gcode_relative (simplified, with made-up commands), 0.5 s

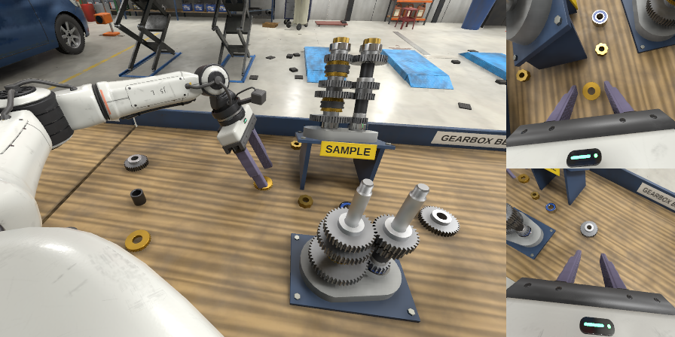R 593 -175 146, 33 45 -83, 81 -58 0, 47. L 515 338 40, 21 -40 -89, -88 -47 0, 66. Base. Head 40 40. Camera 135 55 455, 58 49 -64, 65 -76 0

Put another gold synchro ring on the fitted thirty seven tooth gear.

T2 G91 G1 X1.3 Y1.4 Z-20.7
